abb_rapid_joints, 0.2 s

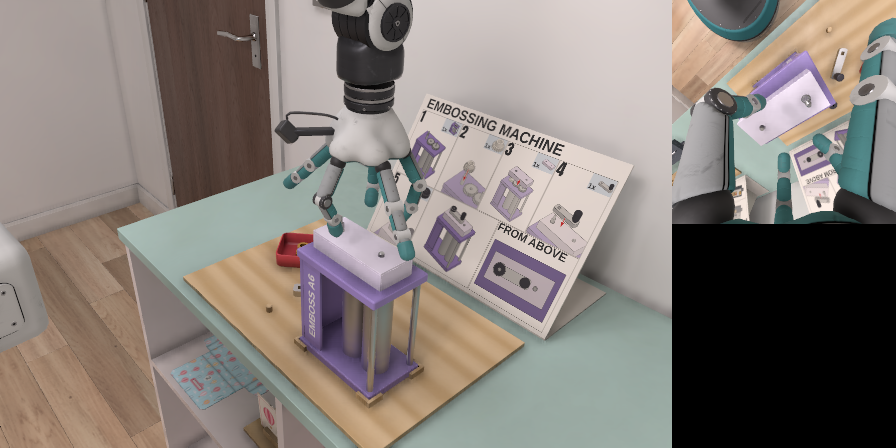R joints 6 34 107 0 40 -2, 576 -50 257, 0 0 -100, 100 -7 0, 78, tips 0 -47 147, 113 -37 129, 28 38 147, -28 38 146, -113 -36 129. Torso joints 858. Base. Camera 74 -512 653, 60 61 -52, 72 -69 1
MoveAbsJ [5.7,33.8,106.6,0.2,39.7,-1.9], vmax, fine, tool0;
g_MoveTo 78.0;
Set_thumb [0.0,-46.7,146.6];
Set_index [112.8,-36.8,129.2];
Set_middle [27.9,38.0,146.7];
Set_ring [-27.7,38.1,146.2];
Set_little [-112.6,-36.4,129.4];
Set_torso [857.6];
Set_base [0.0,0.0,0.0];

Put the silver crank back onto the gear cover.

MoveAbsJ [5.1,33.0,106.5,0.2,40.5,-1.3], vmax, fine, tool0;
g_MoveTo 64.6;
Set_thumb [0.0,-38.6,146.6];
Set_index [112.9,-36.6,129.6];
Set_middle [22.9,31.0,146.7];
Set_ring [-22.7,32.1,146.2];
Set_little [-112.7,-36.5,129.6];
